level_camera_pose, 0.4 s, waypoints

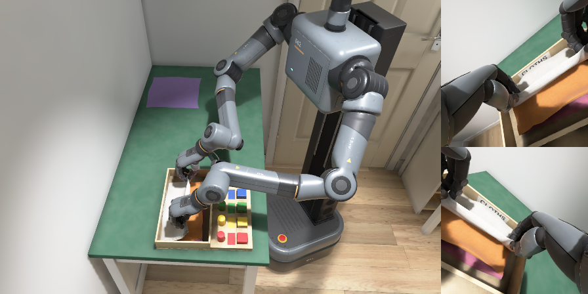R -113 976 789, 1 100 0, -100 1 1, 0, tips 17 46 120, 25 60 124, 6 61 125, -13 56 121. L -119 976 614, -1 100 0, 100 1 -2, 0, tips 17 -46 120, 24 -58 125, 6 -56 124, -13 -51 121. Base. Camera 1051, 0 72 69, 100 0 0
R472744447501600500400501501000t500500500i500500500m500500500r500500500 L470744404499600500600501498000t500500500i500500500m500500500r500500500 B500500500

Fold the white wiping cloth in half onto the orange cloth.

R479750447501600500400502501000t504522488i499483493m500490495 L477750403499600500600501498000t505476487i498519492m500509496
